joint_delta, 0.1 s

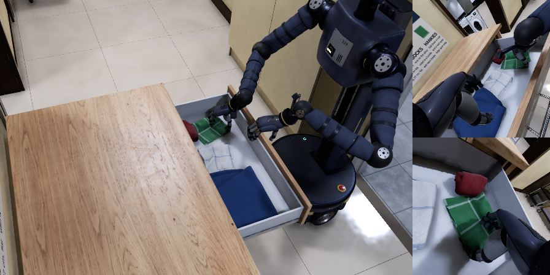R joints 40 17 -64 78 11 -88 96, 556 -119 666, -7 6 -100, 74 -66 -9, 68, tips 15 5 125, 21 90 126, 4 87 125, -12 89 122, -28 92 108. L joints 40 49 -48 118 46 -65 23, 513 151 864, 8 -4 -100, -84 53 -9, 65, tips 15 -7 124, 21 -86 125, 4 -86 125, -12 -86 122, -26 -83 111. Torso joints 651. Base. Camera 1206 1046 2046, -30 -60 -74, -92 38 6

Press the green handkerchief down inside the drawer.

R497497495504490496507528t500489500i500510500m501527497r500510500l500508497 L501499500499500500500500t500500500i499499499m501500500r500500500l499496499 B500500500
